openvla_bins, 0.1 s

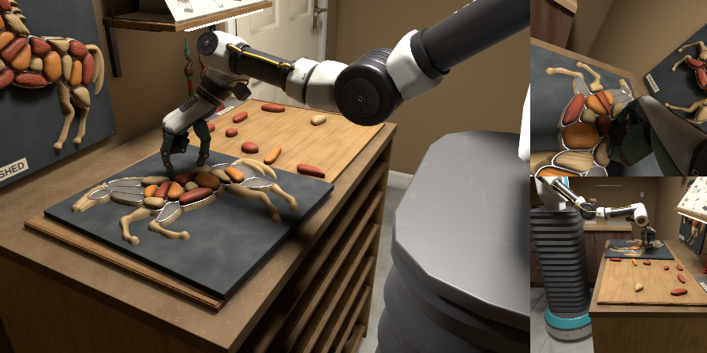R -162 -27 903, -5 88 46, -92 15 -37, 29, tips 15 17 123, 16 79 125, 7 44 74, -10 40 66, -21 39 59. Base. Camera 471, -1 -88 -47

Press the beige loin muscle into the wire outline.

128 124 126 128 128 128 92 128 128 128 128 128 128 128 128 128 128 128 128 128 128 128 128 128 128
